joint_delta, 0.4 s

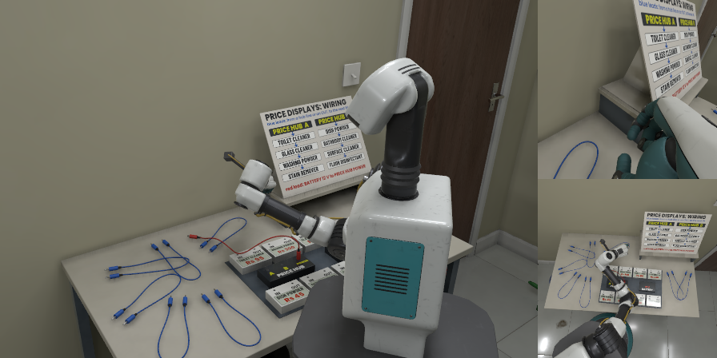R joints 17 34 101 -18 -99 101, 459 -547 167, 42 -27 -87, -24 -95 18, 9, tips 18 30 106, 18 64 108, 7 44 74, -10 40 66, -21 39 59. Torso joints 351. Base. Camera -4 838 899, 25 -87 -42, -96 -29 2

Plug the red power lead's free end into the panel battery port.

R598422332532649410499t500500500i500500500m500500499l500500500 B500500500
